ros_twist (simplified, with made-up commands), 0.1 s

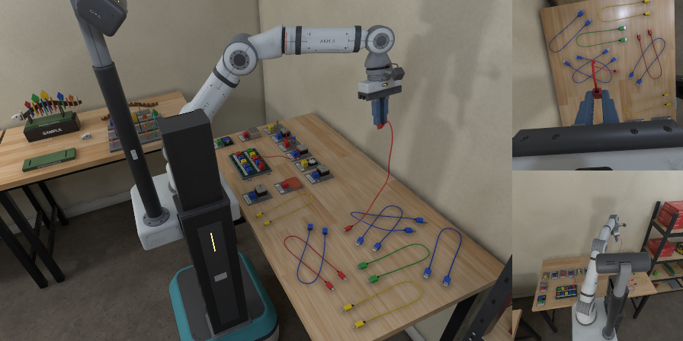R -301 -540 410, -23 -1 -97, 5 100 -2, 12. Base. Camera -989 101 910, 76 -27 -60, -38 -92 -7

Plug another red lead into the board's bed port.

twist: {linear: {x: -0.048, y: -0.010, z: 0.141}, angular: {x: -0.32, y: 0.33, z: -0.27}}
gripper: {position: 0.000}
cmd_vel: {linear: {x: 0.000, y: 0.000}, angular: {z: 0.00}}
